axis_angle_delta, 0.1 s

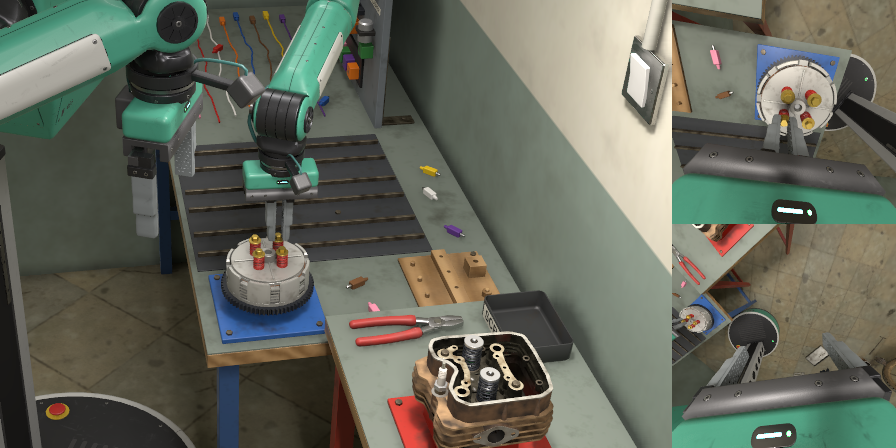R 394 -424 502, 0 0 -100, 0 -100 0, 110. L 401 65 130, 0 -1 -100, -93 -37 1, 11. Base. Camera 728 -1354 1138, -14 82 -56, 98 20 5

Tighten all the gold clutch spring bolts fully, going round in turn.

right position: 0.0 0.0 0.0; rotation: 0.09 1.00 0.00 0.1
left position: 0.0 0.0 -0.2; rotation: -0.05 -0.99 -0.12 0.1; gripper: 0.0
base: 0.0 0.0 0.0
